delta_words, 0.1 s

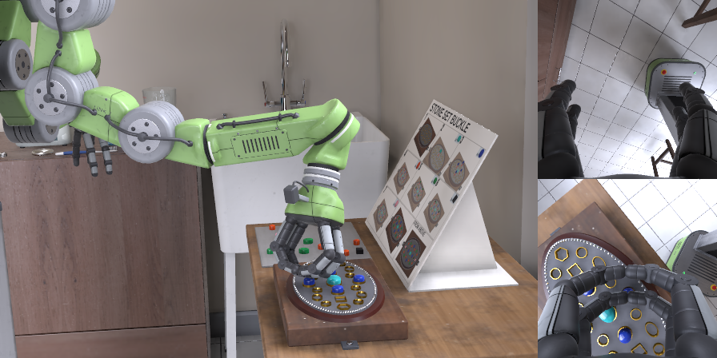R 35 482 1350, -23 91 -35, -83 1 55, 0, tips 18 -8 131, 18 5 131, -18 6 130, -18 -6 130. L -459 455 2163, 0 100 0, 48 0 -88, 126, tips 18 74 147, 18 -74 147, -18 -74 147, -18 74 147. Base. Camera 541, -1 23 97, 100 4 0

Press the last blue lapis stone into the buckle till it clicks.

R left 4 down 15 near 2 tipaway 0t500502499i500497499m500496498r500503499 L left 1 B500500500
